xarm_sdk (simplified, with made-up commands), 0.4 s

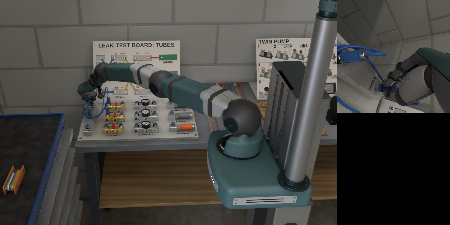R 599 -626 872, -16 -46 -88, 97 -25 -4, 2, tips 13 37 124, 23 51 124, 3 57 125. Base. Camera 347 1037 1797, -5 -85 -52, -100 6 0
arm.set_servo_cartesian([598.5, -626.0, 872.0, -177.3, 28.7, 76.7])
arm.set_gripper_position(17)
arm.move_thumb(13.1, 37.0, 123.6)
arm.move_index(22.9, 51.1, 123.8)
arm.move_middle(3.2, 56.7, 124.9)
base.move(0.0, 0.0, 0.0)

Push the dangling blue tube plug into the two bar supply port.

arm.set_servo_cartesian([597.5, -626.2, 856.0, -177.1, 28.5, 76.8])
arm.set_gripper_position(0)
arm.move_thumb(16.0, 62.9, 112.0)
arm.move_index(21.8, 47.3, 122.2)
arm.move_middle(4.9, 39.5, 114.7)
base.move(0.1, 0.0, 0.0)
